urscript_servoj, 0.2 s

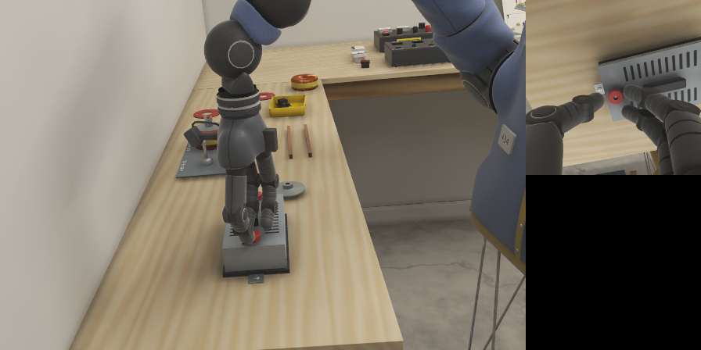R joints 143 0 -127 99 -45 47 -53, 683 154 82, 0 0 -100, -45 -89 0, 24, tips 0 -24 177, 15 23 178, -15 23 178. Torso joints 445. Camera 746 915 494, -10 -91 -40, -98 15 -9
servoj([2.5017, -0.0063, -2.2099, 1.7244, -0.7853, 0.8224, -0.9165])
rq_move(214)
set_thumb([0.000, -0.024, 0.177])
set_index([0.015, 0.023, 0.178])
set_middle([-0.015, 0.023, 0.178])
set_torso([0.445])

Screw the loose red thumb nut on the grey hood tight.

servoj([2.5522, -0.0361, -2.2802, 1.7359, -0.6611, 0.8513, -1.3387])
rq_move(216)
set_thumb([0.000, -0.023, 0.177])
set_middle([-0.015, 0.023, 0.177])
set_torso([0.444])
